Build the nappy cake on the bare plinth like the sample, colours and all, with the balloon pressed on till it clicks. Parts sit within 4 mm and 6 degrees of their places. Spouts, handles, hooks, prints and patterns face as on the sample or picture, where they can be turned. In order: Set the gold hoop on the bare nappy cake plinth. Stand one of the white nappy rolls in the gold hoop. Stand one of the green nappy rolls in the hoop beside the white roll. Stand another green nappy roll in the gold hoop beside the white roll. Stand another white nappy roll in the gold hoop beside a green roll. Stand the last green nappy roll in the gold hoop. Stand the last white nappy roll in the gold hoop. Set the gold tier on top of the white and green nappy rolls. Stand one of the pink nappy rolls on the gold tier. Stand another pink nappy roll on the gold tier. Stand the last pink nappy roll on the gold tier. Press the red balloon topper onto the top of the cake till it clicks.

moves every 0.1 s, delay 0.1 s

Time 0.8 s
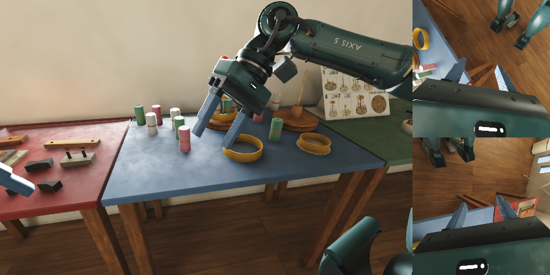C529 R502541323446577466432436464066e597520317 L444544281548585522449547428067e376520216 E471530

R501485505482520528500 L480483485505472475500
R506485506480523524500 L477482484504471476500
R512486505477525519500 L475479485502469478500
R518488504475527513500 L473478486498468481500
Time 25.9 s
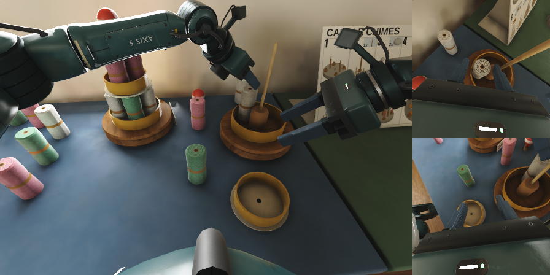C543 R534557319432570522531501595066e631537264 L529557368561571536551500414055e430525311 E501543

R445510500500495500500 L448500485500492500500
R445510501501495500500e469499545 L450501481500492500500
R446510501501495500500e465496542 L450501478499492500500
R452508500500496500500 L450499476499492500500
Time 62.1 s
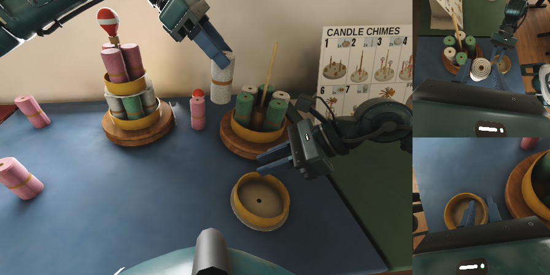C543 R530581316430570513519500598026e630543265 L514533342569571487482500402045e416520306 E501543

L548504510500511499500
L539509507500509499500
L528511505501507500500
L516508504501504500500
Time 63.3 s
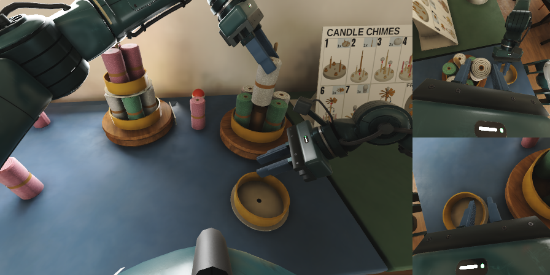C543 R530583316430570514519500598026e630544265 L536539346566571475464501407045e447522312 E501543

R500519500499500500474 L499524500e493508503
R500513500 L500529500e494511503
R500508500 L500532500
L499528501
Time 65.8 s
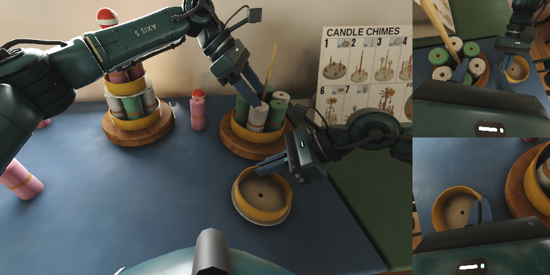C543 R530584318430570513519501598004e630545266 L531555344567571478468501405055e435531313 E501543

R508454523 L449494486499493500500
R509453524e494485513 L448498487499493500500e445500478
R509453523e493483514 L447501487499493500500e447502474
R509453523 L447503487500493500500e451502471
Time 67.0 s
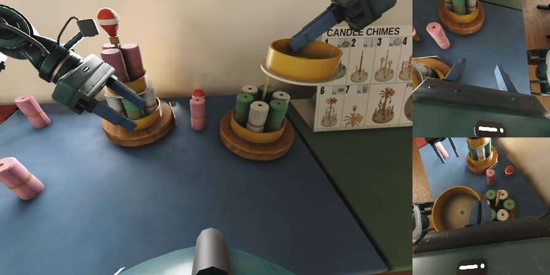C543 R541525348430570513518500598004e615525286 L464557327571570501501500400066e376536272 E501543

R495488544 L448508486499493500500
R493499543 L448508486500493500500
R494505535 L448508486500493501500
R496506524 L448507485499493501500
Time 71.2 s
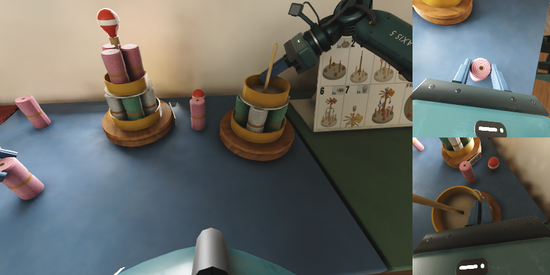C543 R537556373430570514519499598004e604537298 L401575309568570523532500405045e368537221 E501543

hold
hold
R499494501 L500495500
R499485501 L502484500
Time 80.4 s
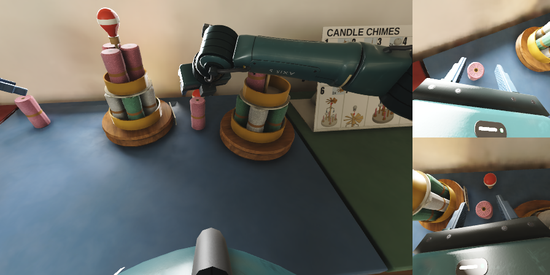C543 R492564371475570566594501534065e577528309 L366565372538571560585499447066e375536270 E501543

hold
hold
hold
hold
R500509500
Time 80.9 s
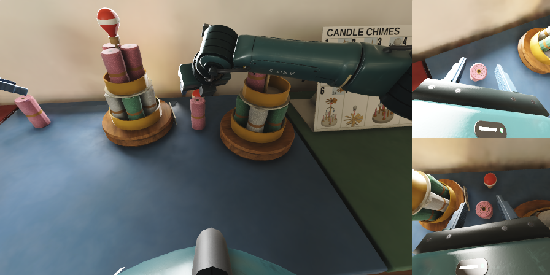C543 R492564371475570566594501534065e577528309 L365565373537571560586499448066e376536272 E501543

R500518500500501500500
R501521500
R500519500500500500476
R500514500
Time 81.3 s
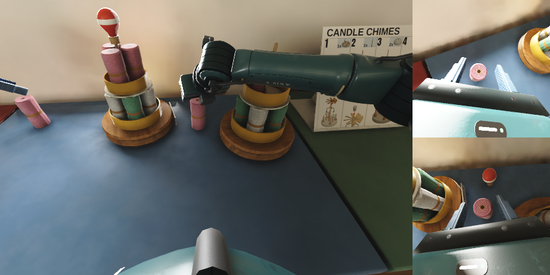C543 R492571371476570567594501533065e577531310 L365565373537571560586499448066e376536272 E501543

R500508500
hold
R500501500
hold
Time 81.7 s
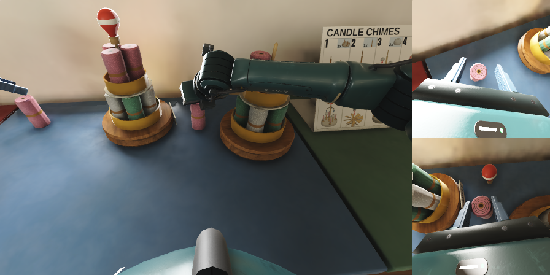C543 R492574371475570567594502533045e577533310 L365565373537571560586499448066e376536272 E501543

hold
R500501500500500500496
hold
hold
L500500500
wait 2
R500490500
R501477498
R504462495e505477496
R508453491
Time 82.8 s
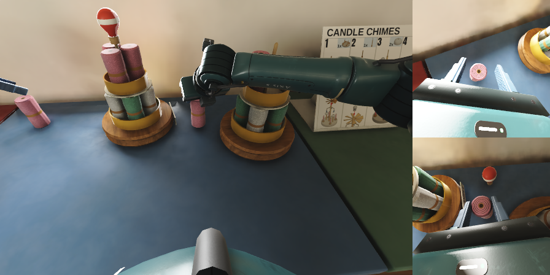C543 R492570371475570567594502533044e577531309 L365565373537571560586499448066e376536272 E501543

R512449488
R513450487
R515451486
R516451485
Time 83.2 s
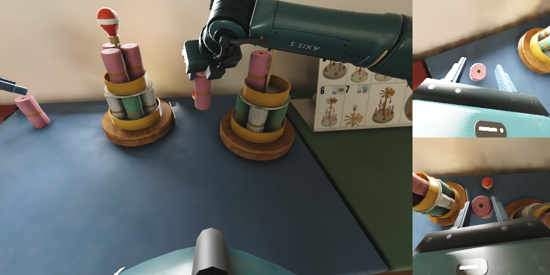C543 R497549366475570567594501533044e582520306 L365565373537571560586499448066e376536272 E501543

R519452485
R521453485
R524455486
R527457486e516481484
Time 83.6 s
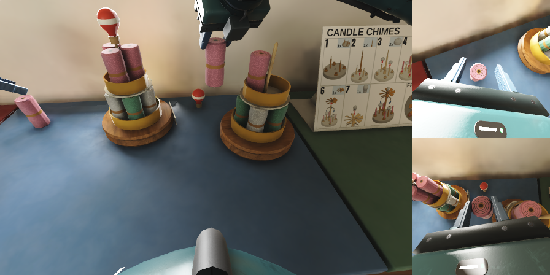C543 R505528359475570567594501534044e588511301 L365565373537571560586499448066e376536272 E501543

R532461487
R537466489
R543477493
R545488496
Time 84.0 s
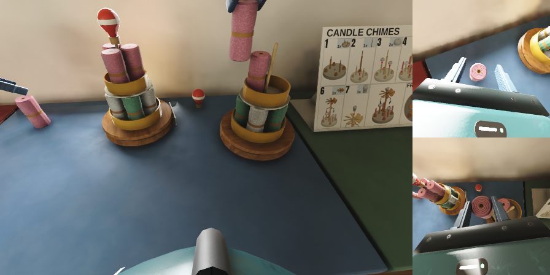C543 R519511354475570567594501534044e596505294 L365565373537571560586499448066e376536272 E501543

R539498498
R529505500
R517506501
R509504501
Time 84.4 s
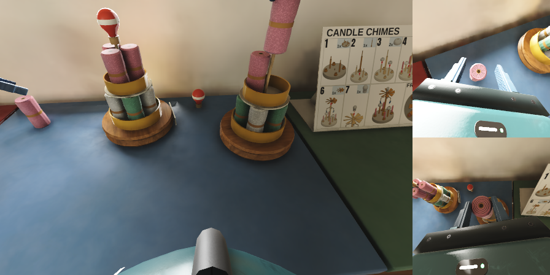C543 R535509353475570567594501534044e607509288 L365565373537571560586499448066e376536272 E501543

hold
hold
R500500500
hold
R500501500 L500501500
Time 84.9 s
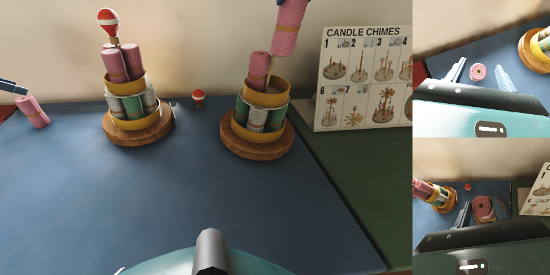C543 R537510353475570567594501534044e609510287 L365565373537571560586499448066e376536272 E501543

R500506501 L500509500
R500513501 L500517500501500500500
R500519501 L499520500
R500524500 L499518500500500500476
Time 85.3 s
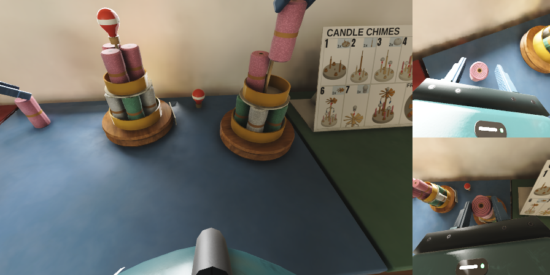C543 R537513353475570567594501534044e609512287 L365570373537570561586500448066e375538271 E501543

R501529500 L500513500
R500533500 L500508500
R500529500e507511497
R500522500e505506497
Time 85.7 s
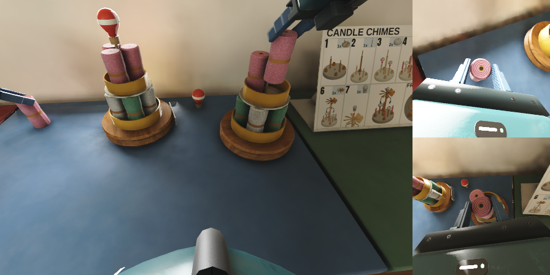C543 R537526354475570567594501533044e613518286 L365575373537570561586500448046e375540271 E501543

R500518500 L500501500
R500516500
R500516500 L500501500500500500496
R500515500
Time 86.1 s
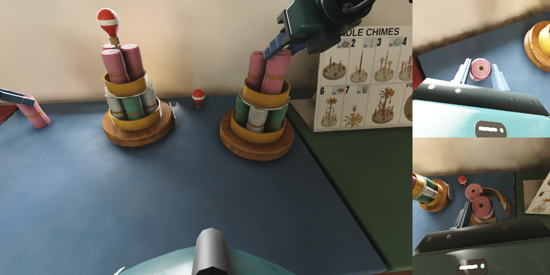C543 R537534354475570567594501533044e615521285 L365575373537570561586500448045e375540271 E501543

R500511500
R500507500
R500503500
hold
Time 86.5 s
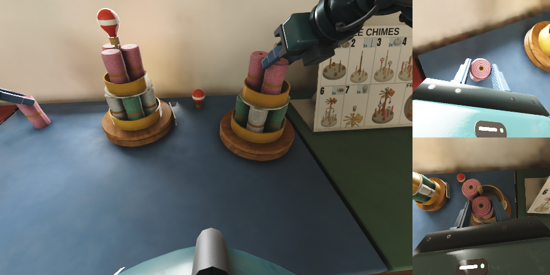C543 R538538354475570567594501533044e616523285 L365575373537570561586500448045e375540271 E501543

R500502500500500499500
hold
hold
R500502500500500500510
hold
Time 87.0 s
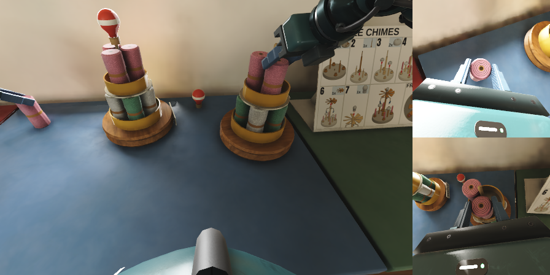C543 R538538354475570567594501533044e616523285 L365575373537570561586500448045e375540271 E501543

hold
hold
R499498501 L500499500
R500490501 L500490499
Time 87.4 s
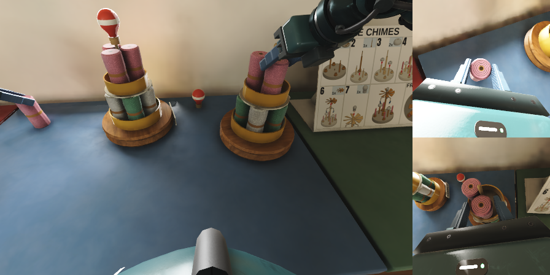C543 R538539353475570567594501533054e616523285 L365575373537570561586500448045e375540271 E501543

R501480498 L501478496500501500500
R503473489 L505468486500502500500
R506471480500500500511 L511466477500503500500
R510474467 L522469470500504500500
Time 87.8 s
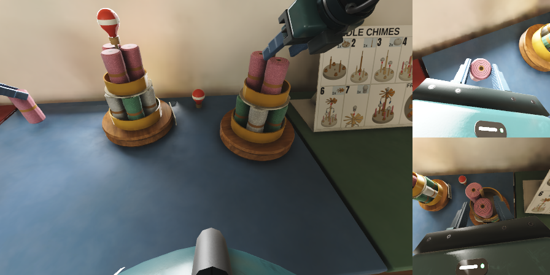C543 R538532352475570567594501534054e615520285 L366567370538571560585500447045e374537268 E501543

R512481456500499501500 L533474468500504500500
R514489450e519497471 L540477471501504499500
R514496451e518499470 L545480475500504499500
R512500460 L548481479500504500500
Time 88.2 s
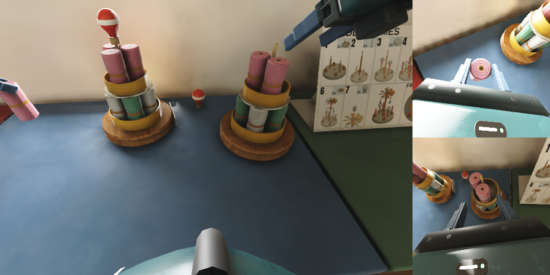C543 R543523334474569567594502534065e622518275 L379555357540570558582500443045e369536254 E501543

R510503471 L550481483500504500500
R507502482499500500500 L550481486500504499500
R504501491 L551482487500504499500
R501501497 L551482489500504500500
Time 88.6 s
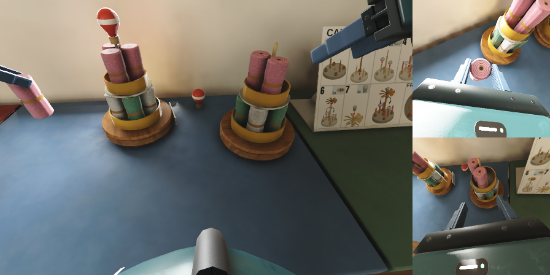C543 R548523321474569567594502534065e627519267 L400547349543570556579500439045e368536249 E501543

L552481491500504500500e504492513
R500500500 L552481493500504500500e504491516
L552481493500504499500e506490520
L552482494500504499500e508490524
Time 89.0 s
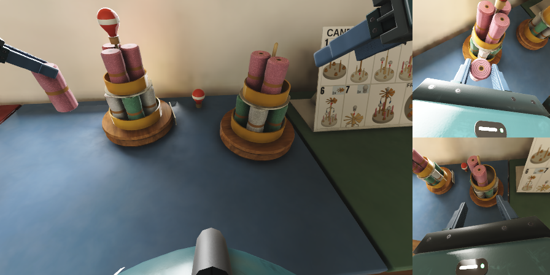C543 R548523320474570567594502534065e627519266 L422539345546571554575501434045e369533254 E501543

L553481496500504500500e511486528
L553481497500504500500
L553481497500504500500
L552482498500503500500
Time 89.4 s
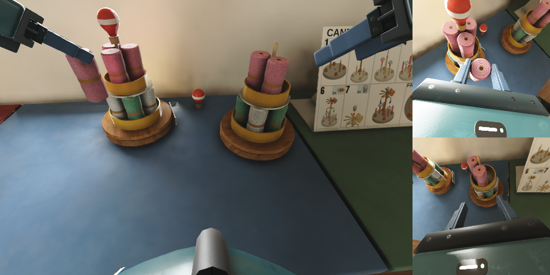C543 R548523320474570567594502534065e627519266 L445531343549571551571500430045e374527266 E501543

L552482499500503500500
L552482500500504500500
L553482500500504499500e529478529
L553482501500504499500e532477527
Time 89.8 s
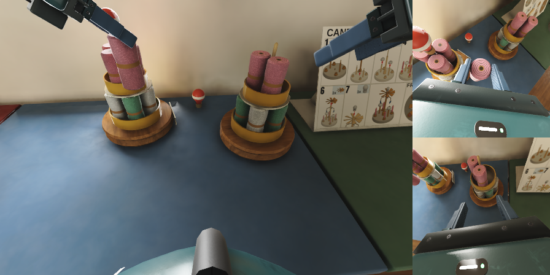C543 R548523320474570567594502534065e627519266 L468523342551571548568500426045e384519280 E501543

L553482502501503500500e535478526
L552483503501503500500e538479524
L552483504
L552483505500502499500
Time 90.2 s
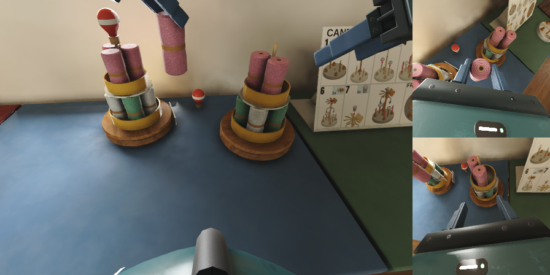C543 R548523320474570567594502534065e627519266 L491516343554571545564500423045e399509292 E501543

L552484506
L552485507
L552485508
L552487510
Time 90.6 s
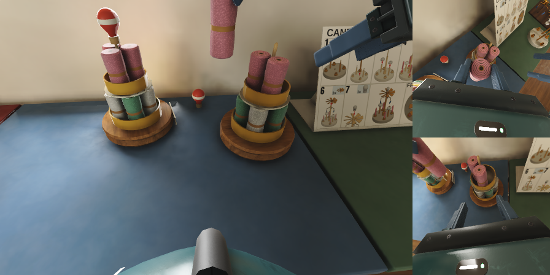C543 R548523320474570567594502534065e627519266 L513509346555571544562500422045e419502299 E501543

L552488512
L551491514
L548494517
L539501520
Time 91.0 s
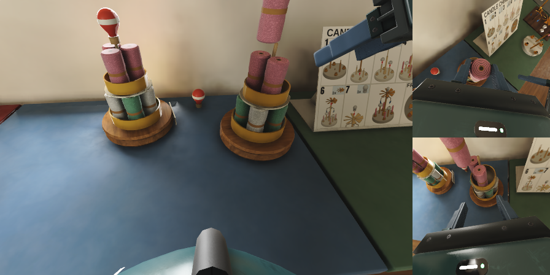C543 R548523320474570567594502534065e627519266 L536504351555571544562500422045e443497302 E501543

L527508522
L511514521
L500517518
L495514512
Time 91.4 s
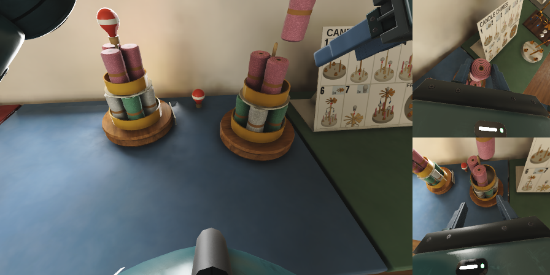C543 R548523320474570567594502534065e627519266 L548507360555571544562500422045e459500302 E501543

L496508506
L498503502500500501500
L499501500
hold
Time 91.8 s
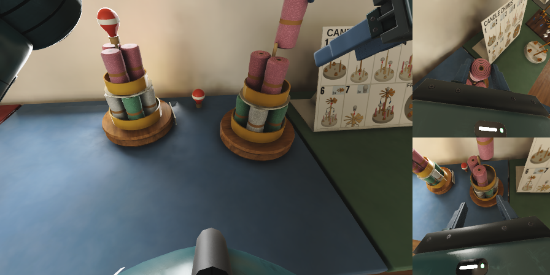C543 R548523320474570567594502534065e627519266 L547511363555571544562500422045e458502303 E501543

hold
L499504500
L499510500
L500516500
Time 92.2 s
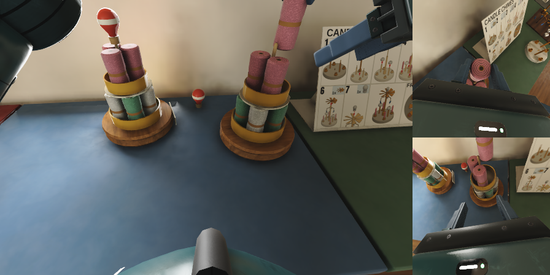C543 R548523320474570567594502534065e627519266 L547512363555571544563500422045e457502303 E501543

L500520500
L500528500
L500535500
L500531501
